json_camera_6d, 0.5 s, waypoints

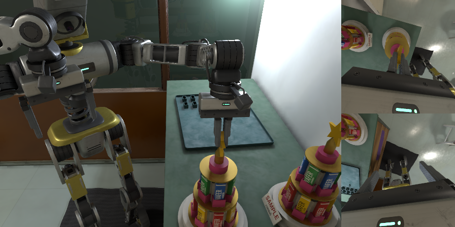R -237 19 536, 2 84 55, -82 33 -47, 110. L 125 68 580, 3 92 39, -100 3 1, 7. Base. Camera 1525, -2 -84 -55
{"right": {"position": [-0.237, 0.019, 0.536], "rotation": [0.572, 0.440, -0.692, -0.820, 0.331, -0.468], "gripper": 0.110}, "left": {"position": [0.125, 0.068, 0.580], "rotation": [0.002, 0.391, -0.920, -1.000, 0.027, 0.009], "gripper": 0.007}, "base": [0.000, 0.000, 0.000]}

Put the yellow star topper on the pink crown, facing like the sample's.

{"right": {"position": [-0.237, 0.019, 0.536], "rotation": [0.572, 0.440, -0.692, -0.820, 0.331, -0.468], "gripper": 0.110}, "left": {"position": [0.125, 0.069, 0.581], "rotation": [0.003, 0.391, -0.920, -1.000, 0.027, 0.008], "gripper": 0.036}, "base": [0.000, 0.000, 0.000]}
